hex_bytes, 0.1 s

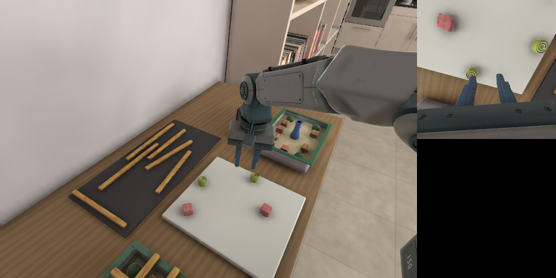R 123 456 480, 0 100 1, -98 0 18, 35. Base. Camera 537, 3 62 79, 100 -4 0

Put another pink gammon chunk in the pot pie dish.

8D78D5812800802762AFA800800800
